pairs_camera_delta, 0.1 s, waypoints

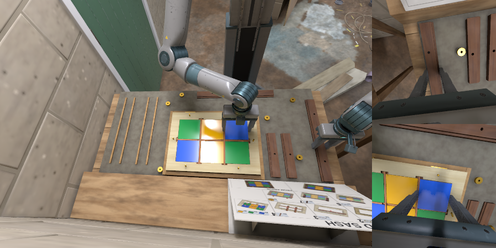R 227 20 880, 13 45 88, 99 2 -15, 99. L 564 91 823, 13 44 89, -99 -2 16, 37. Base. Camera 881, -13 -44 -89

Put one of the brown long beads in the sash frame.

R: position x=-1 y=+0 z=-1 grip=-10 | L: position x=+0 y=-1 z=+0 rotation rx=-0.4 ry=-0.3 rz=-0.3 grip=-37 | base forward=+0 left=+0 turn_left=+0.0
